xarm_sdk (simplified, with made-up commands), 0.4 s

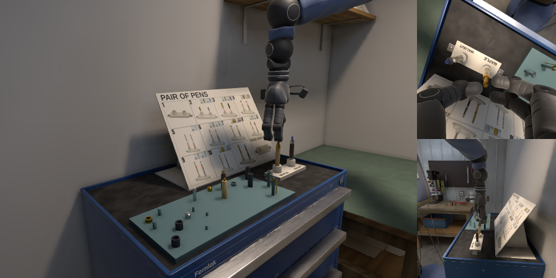R 647 -342 118, 0 0 -100, -25 97 0, 13, tips 0 -18 159, 15 17 160, -15 16 160. Base. Camera 304 400 312, 62 -75 -23, -77 -63 -2
arm.set_servo_cartesian([646.9, -341.7, 117.6, -179.8, 0.0, -165.6])
arm.set_gripper_position(71)
arm.move_thumb(0.0, -18.4, 158.6)
arm.move_index(15.2, 17.4, 159.9)
arm.move_middle(-15.2, 16.4, 159.7)
base.move(0.0, 0.0, 0.0)

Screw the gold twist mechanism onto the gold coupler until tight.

arm.set_servo_cartesian([643.6, -337.4, 118.1, -179.9, 0.0, -120.9])
arm.move_thumb(0.0, -18.9, 158.6)
arm.move_index(15.2, 17.8, 159.8)
arm.move_middle(-15.2, 16.2, 159.7)
